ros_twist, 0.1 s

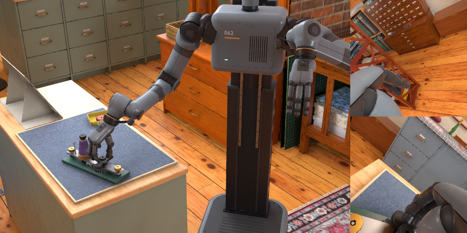R 475 -502 86, -1 0 -100, 77 -64 -1, 28, tips 16 24 124, 26 69 125, 6 69 125, -13 40 66. L 556 214 430, 0 1 -100, -100 1 0, 96, tips 17 13 122, 29 -106 123, 6 -107 125, -18 -107 121. Base. Camera 1976 252 1094, -85 -26 -45, -27 96 -3

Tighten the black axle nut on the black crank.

right_twist: {linear: {x: 0.000, y: 0.000, z: 0.000}, angular: {x: 0.00, y: 0.00, z: 0.00}}
right_gripper: {position: 0.024}
right_thumb: {thumb_x: 0.001, thumb_y: 0.029, thumb_z: 0.000}
right_index: {index_x: 0.001, index_y: -0.050, index_z: 0.000}
right_middle: {middle_x: 0.000, middle_y: -0.041, middle_z: 0.000}
right_ring: {ring_x: 0.000, ring_y: 0.000, ring_z: 0.000}
left_twist: {linear: {x: 0.000, y: 0.000, z: 0.000}, angular: {x: 0.00, y: 0.00, z: 0.00}}
left_gripper: {position: 0.096}
left_thumb: {thumb_x: 0.000, thumb_y: 0.000, thumb_z: 0.000}
left_index: {index_x: 0.000, index_y: 0.000, index_z: 0.000}
left_middle: {middle_x: 0.000, middle_y: 0.000, middle_z: 0.000}
left_ring: {ring_x: 0.000, ring_y: 0.000, ring_z: 0.000}
cmd_vel: {linear: {x: 0.000, y: 0.000}, angular: {z: 0.00}}
